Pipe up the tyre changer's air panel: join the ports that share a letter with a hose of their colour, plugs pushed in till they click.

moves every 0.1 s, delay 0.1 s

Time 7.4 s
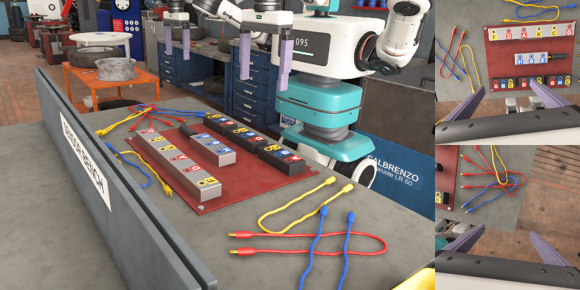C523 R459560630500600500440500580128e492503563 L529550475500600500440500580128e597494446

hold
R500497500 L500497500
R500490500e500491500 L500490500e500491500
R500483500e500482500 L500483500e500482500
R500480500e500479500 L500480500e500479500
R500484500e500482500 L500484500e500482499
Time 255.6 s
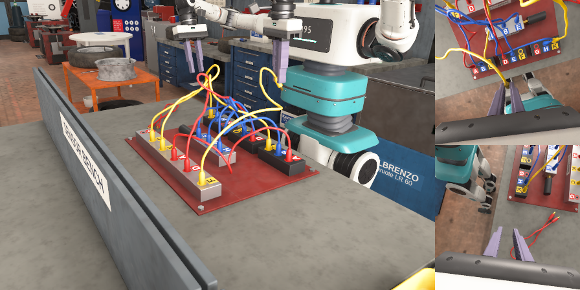C523 R480570600516596476417500445030e515526673 L543556512499600498462501592014e590483451

L460508529492504523500e483481534
L466527513494503520500e484492524
L472545499495502517500
L475553492496502515500
L477552491496502514500
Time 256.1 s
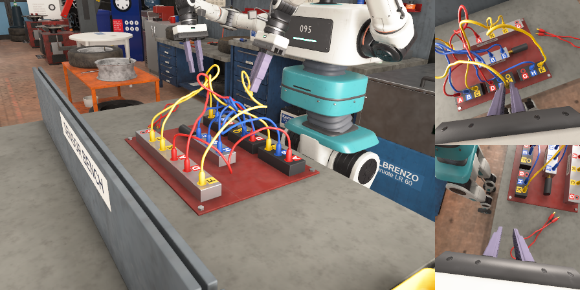C523 R481570600516596476417500445030e515526673 L524572521461591486466500594014e576477469

L481545493496502511500
L485536495497502508500
L491524496e486513507
L495513497
L498505498
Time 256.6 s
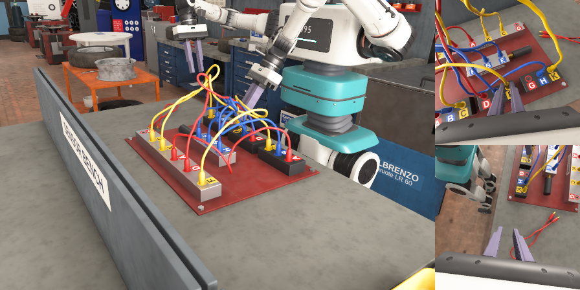C523 R481570600516596476417500445030e515526673 L517589519450585483469500595014e566484474

hold
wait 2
L500500500
L499501500499500501500
L499502499
L499504499499500501500
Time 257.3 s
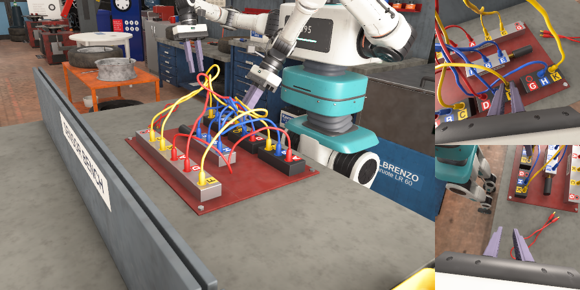C523 R481570600516596476417500445030e515526673 L517590519449585483469501595014e565485474

L499507499
L500510500
L500511500
L501513500
L503516500500500497500
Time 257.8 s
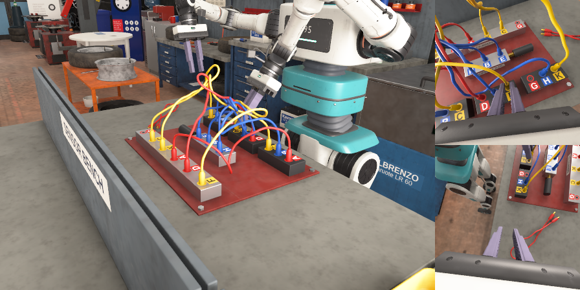C523 R481570600516596476417500445030e515526673 L516594518448584482469501595014e562489475

L504517500501500496500
L505520500501500495500e494509501
L506518500501500495500e495507502
L506518500501500494500
L504512499501500495500
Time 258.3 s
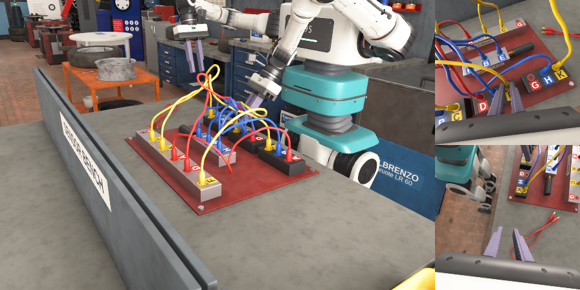C523 R481570601516596475417500445030e515526673 L516596518448583482468501595014e561490476

L501502499501500497500
L500498499500500499500
L500497499
hold
hold
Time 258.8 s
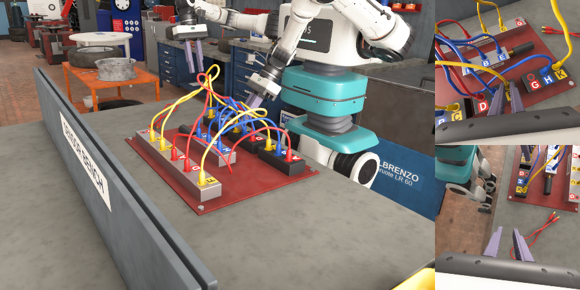C523 R480570600516596476417500445030e515526673 L516596518449584482469501595014e562489475

hold
L500497499500500500511
hold
hold
hold
R499501499501498501500 L502497501
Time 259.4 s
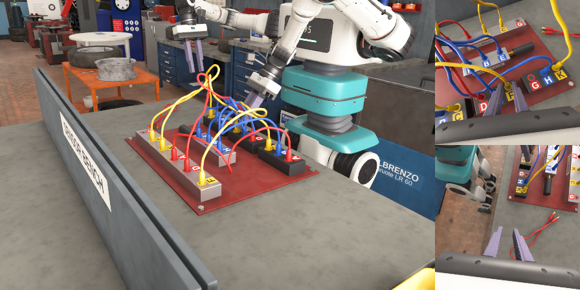C523 R481570600516596476417500445030e515526673 L516595518449584482469501595025e562489475

R496501498504496503500 L504491502
R496501498505495504500 L504490501
hold
hold
R500500500
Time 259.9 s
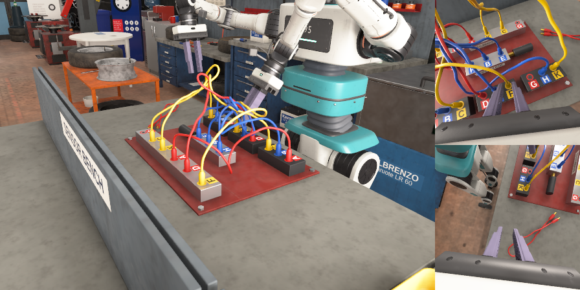C523 R479570600514597481420500440030e512525671 L518592518449584482469501595025e564487474

hold
R498500498502498502500 L503495501500500500505
R493502495508491507500e486491489 L509480504500502500500e513483500
R487503492514484512500 L516465506500506499500
R483503490516480517500 L521454509500512498500
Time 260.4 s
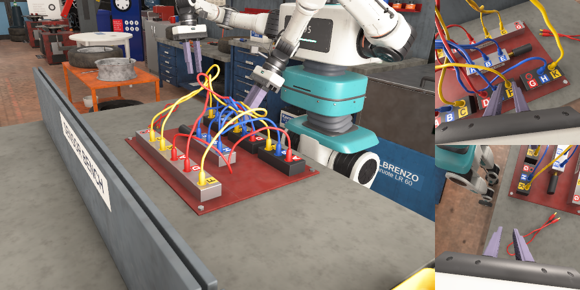C523 R477571598509599489425499434030e507522667 L520586520449584483471501596028e570480473

R483505488515479518500 L524449510501517497500
R483506488513479518500 L525447512501520496500
R482506487511479518500 L525450510501522495500
R482506485508479518500 L524461501500524495500
R482507483507478519500 L522474491500526495500
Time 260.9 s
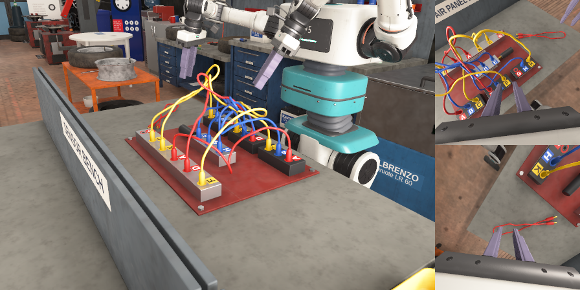C523 R468573592474596512458499409030e498517657 L534559525451587502506501600030e595474456

R482507482506477519500e496501496 L520489481499528494500
R482508481504477518500e500502502 L519499472498529494500
R482508481501477518500 L519504470498529495500
R482508480500476518500 L519505469497529495500
R483509479498475517500 L519506469496529496500e527529483
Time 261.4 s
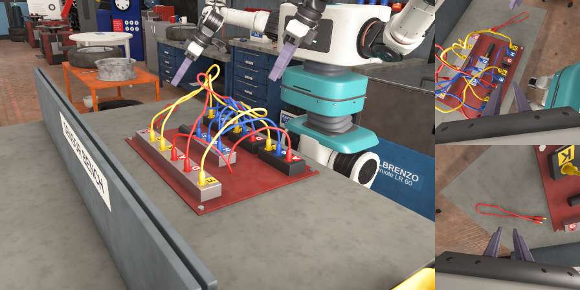C523 R458578581440580499501499400030e499520658 L545555512467592522556500583030e614495436

R484510477497474515500 L519507468496529496500e523524489
R485511477496474514500 L519507468495530496500e518520492
R485511476495474513500 L519507467494530497500
R485512476494473511500 L518507467494529498500
R487512476493471509500 L518508467494529498500
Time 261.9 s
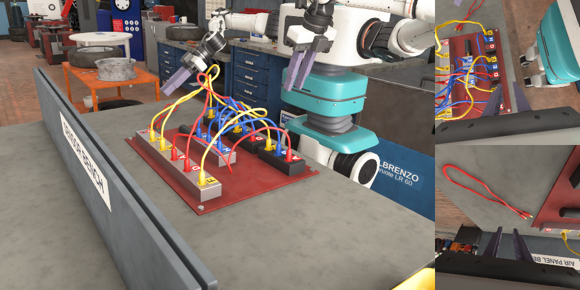C523 R450584568430560462548500412030e508527668 L555559494487595528591500541030e625507431

R488513476493471508500 L518508466494530499500
R489513478494473506500 L517508468494528499500
R492510483496478503500 L513506474495522500500
R494507487497484501500 L510505480496517500500e507502500
R495505488497486501500 L509504483497514500500e507500501
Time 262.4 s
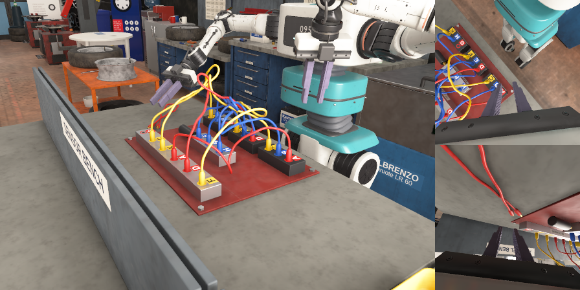C523 R445590557451549427583500444030e508528667 L564563478501598522600501494030e630512430

R493504488497486502500 L509504481496516500500
R492504487498485502500e478483477 L512506474495522501500
R495508488500484500500e480488478 L516507468495527502500
R499507492500488499500e485495482 L517507465495529502500
R500504495500493500500e491499489 L516507465495529502500
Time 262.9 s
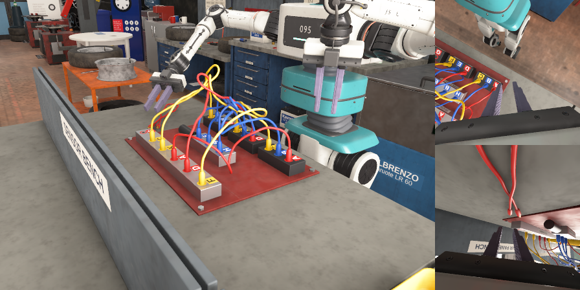C523 R441593550473545415595500470030e498522657 L571566464506599513589501455030e637515431

L516507466495529503500
L516506466496529504500
L515505466496528504500
L513504469497527504500
L511503474497523503500
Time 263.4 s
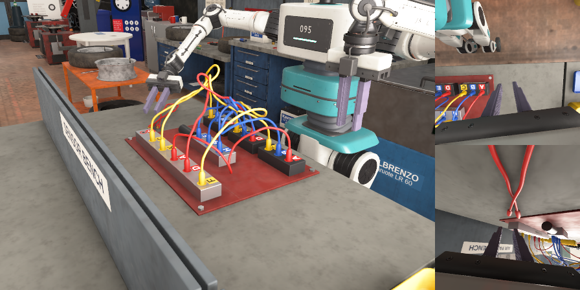C523 R442594549476545414596500473030e497522656 L579569446503600503554501416030e650521434

L509502480498517502500
L506501487498511502500
L503501493499507501500
hold
L500500499
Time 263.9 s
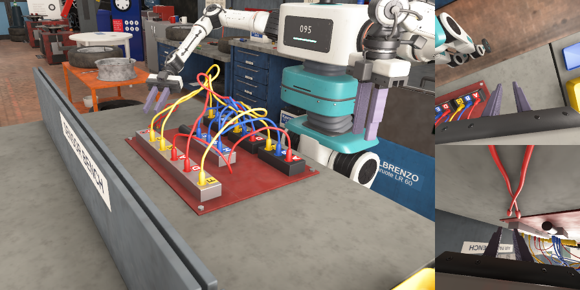C523 R442594549476545414596500473030e497522656 L583570438500600500532500405030e655523436

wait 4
R499500500
hold
R499501499
hold
hold
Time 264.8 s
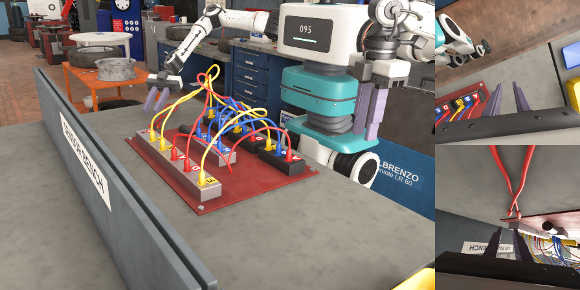C523 R441594549476545414596500473030e497522656 L583570437500600500532500405030e655523436

hold
R498504497500500500506
R495510494499500500500
R493518490e492518490 Le501500500
R492523489e492523489 Le500499500
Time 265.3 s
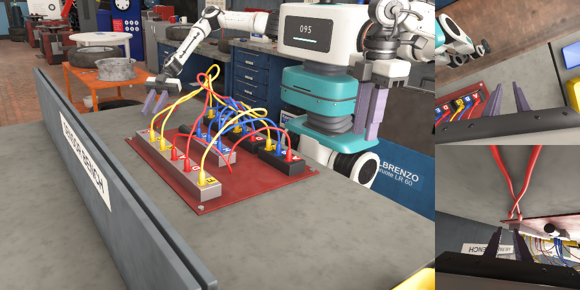C523 R439598546476544414596500473036e495526653 L583570437500600500532500405030e655523436

R495523493
R498519498
R502510499
R506503498
R510498498
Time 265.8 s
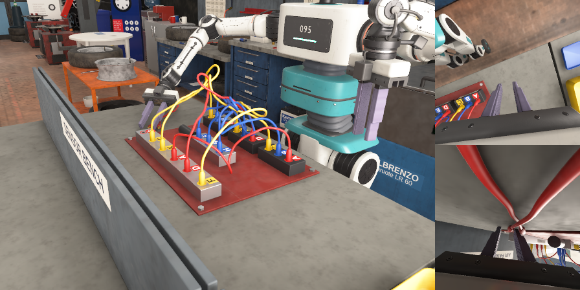C523 R439606544476544413596500473036e493532650 L583570438500600500532500405030e655523436

R513496498500500500494
R507489500
R501484505
R498487513
R499492518
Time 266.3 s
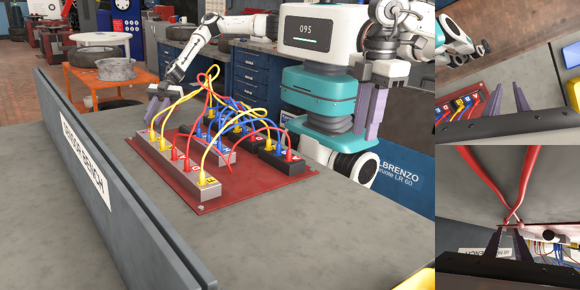C523 R442601545476544414596500473030e495530653 L583570437500600500532500405030e655523436

R499497514
R499499507
hold
hold
hold
R500504500500500500494
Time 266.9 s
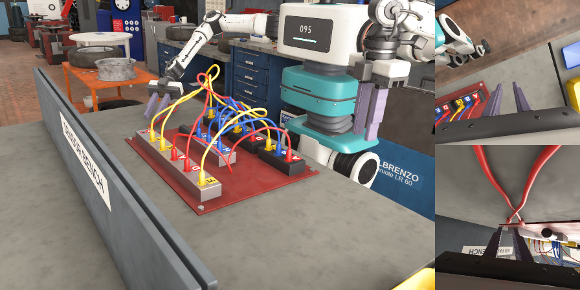C523 R442600550476544414596500473030e498528657 L583570437500600500532500405030e655523436

R499508501500501500500
R498513501500503500500
R499516501500504500500
R499513501500503500500
R499508501500502500500
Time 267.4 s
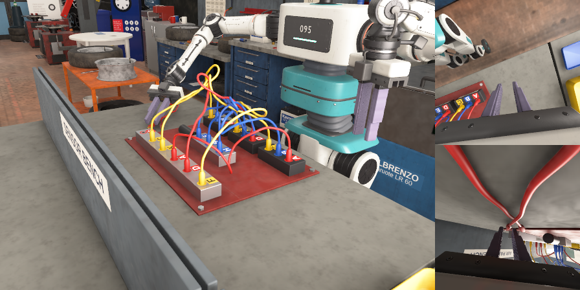C523 R441606551472544415595500469024e498533656 L583570437500600500532500405030e655523436

hold
R500501500
hold
R500501500500500500476
hold
hold
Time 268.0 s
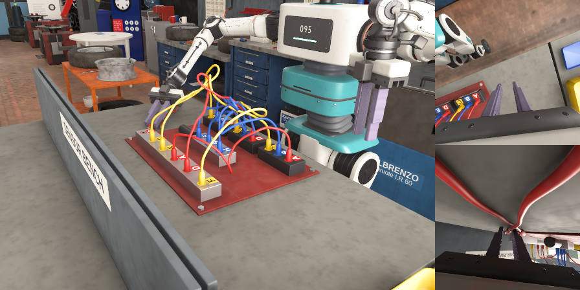C523 R441607551471544415595500468024e498533657 L583570438500600500532500405030e655523436

hold
hold
hold
hold
hold
R502484499502498499500
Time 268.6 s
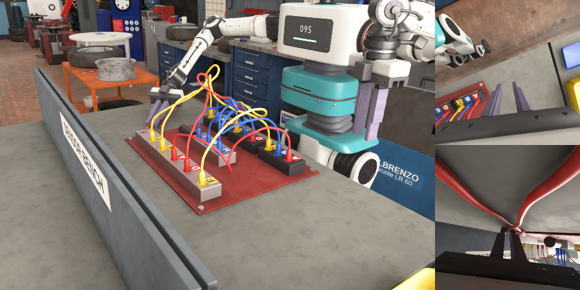C523 R441607551471544415595500468013e498533657 L583570438500600500532500405030e655523436

R504468498504495499500e501476505
R506465498507493499500e501472502 Le500500501
R508472498509491498500e499471497
R509475498509490497500e497471493
R509476499510489498500e497474492
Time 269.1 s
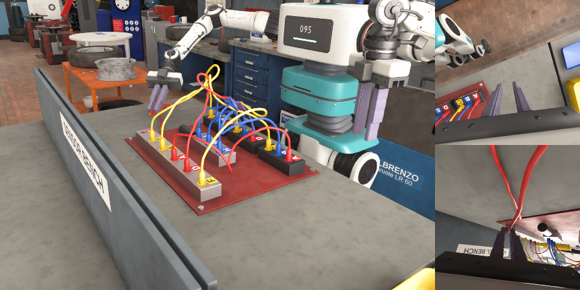C523 R444592550483554417598501480013e498522657 L583570438500600500532500405030e655523436

R516469497514486498500e497471489
R524461495518482499500e496468484
R531459494520480500500e496470482
R536461493520480501500e494475479
R540466491520479503500e493479477
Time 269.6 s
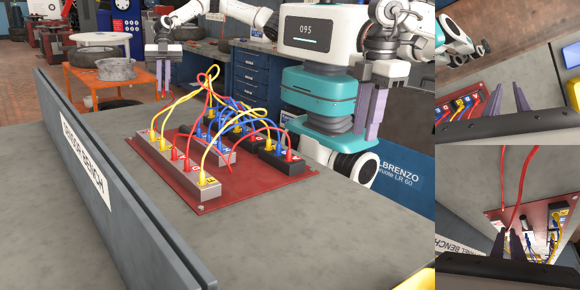C523 R458572548508579439599501514013e496504649 L583570437500600500532500405030e655523436

R543470490519479504500e492481473
R545474489519479506500e492482469
R547478489519479507500e494477465
R548482488518479508500e499470460
R548484487516480510500e505466457
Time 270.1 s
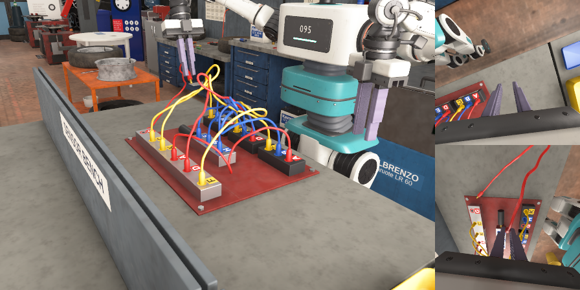C523 R480559543514595473588501548013e493495635 L583570437500600500532500405030e655523436

R548487487516480511500e510466455
R547490487515479512500e514467452
R547492486514479513500
R546494485512480514500
R541500486511481515500
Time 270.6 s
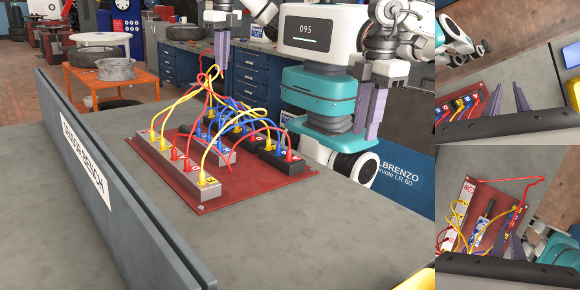C523 R506553535494600504563500578013e499476610 L583570437500600500532500405030e655523436

R533508488509482514500
R514526494507485512500e518493465
R493545500505488510500e506504473
R482555504503489509500e497512476
R480556505503490509500e496515474
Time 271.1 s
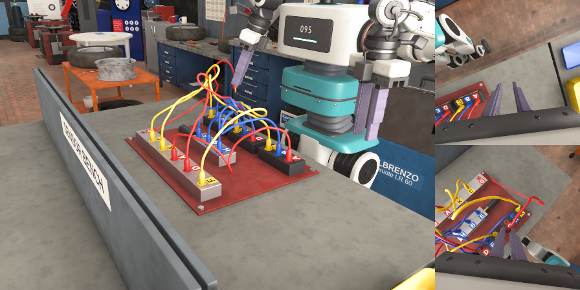C523 R513570532466593513536500593013e509472584 L583570438500600500532500405030e655523436

R484549504503492507500e498515474
R488540503503494504500e498514478
R491527502502497502500
R495515502501499501500
R498506501
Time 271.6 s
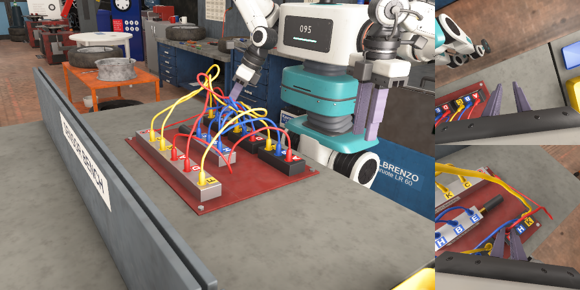C523 R507589534458590514527498596013e508479574 L583570437500600500532500405030e655523436

hold
hold
hold
R500500500
R500501500
